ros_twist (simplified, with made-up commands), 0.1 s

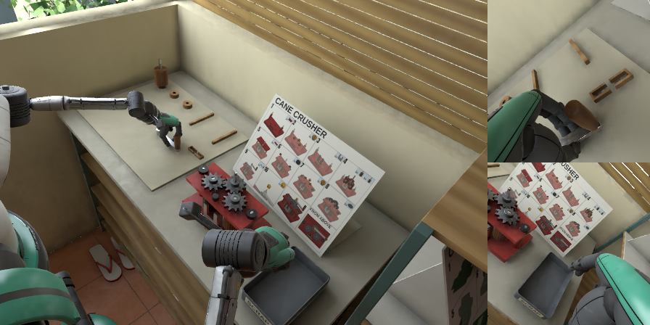R 431 -289 263, 0 1 -100, 98 18 0, 96, tips 15 -12 123, 23 106 124, 6 106 125, -10 40 66, -21 39 60. L 620 359 23, 1 -2 -100, -100 -7 -1, 11, tips 14 -33 124, 23 -59 125, 6 -59 125, -10 -42 56, -22 -41 51. Base. Camera 159 -502 846, 51 52 -68, 77 -63 9

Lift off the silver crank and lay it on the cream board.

right_twist: {linear: {x: 0.000, y: 0.000, z: 0.000}, angular: {x: 0.00, y: 0.00, z: 0.00}}
right_gripper: {position: 0.096}
right_thumb: {thumb_x: 0.000, thumb_y: 0.000, thumb_z: 0.000}
right_index: {index_x: 0.000, index_y: 0.000, index_z: 0.000}
right_middle: {middle_x: 0.000, middle_y: 0.000, middle_z: 0.000}
right_ring: {ring_x: 0.000, ring_y: 0.000, ring_z: 0.000}
right_little: {little_x: 0.000, little_y: 0.000, little_z: 0.000}
left_twist: {linear: {x: 0.000, y: 0.000, z: 0.000}, angular: {x: 0.00, y: 0.00, z: 0.00}}
left_gripper: {position: 0.000}
left_thumb: {thumb_x: -0.018, thumb_y: 0.050, thumb_z: 0.029}
left_index: {index_x: 0.005, index_y: -0.030, index_z: 0.020}
left_middle: {middle_x: 0.002, middle_y: -0.021, middle_z: 0.017}
left_ring: {ring_x: 0.000, ring_y: 0.000, ring_z: 0.000}
left_little: {little_x: 0.000, little_y: 0.000, little_z: 0.000}
cmd_vel: {linear: {x: 0.000, y: 0.000}, angular: {z: 0.00}}
